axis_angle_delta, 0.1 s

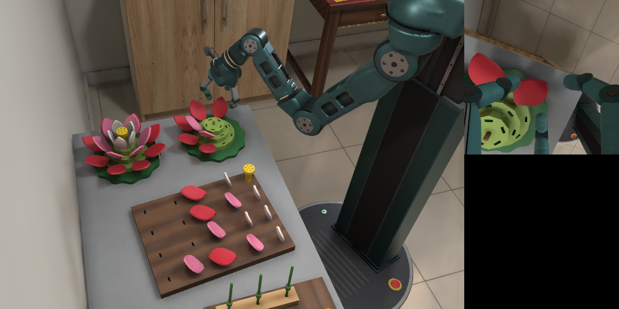R 268 -438 87, -6 -19 -98, -89 45 -3, 63, tips 0 -40 153, 35 20 153, -35 20 153. Base. Camera 913 504 1057, -40 -54 -74, -83 56 3

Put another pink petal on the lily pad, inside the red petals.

position: 0.0 0.0 1.1; gripper: 6.4; thumb: 0.0 0.0 0.0; index: 0.0 0.0 0.0; middle: 0.0 0.0 0.0
base: 0.0 0.0 0.0
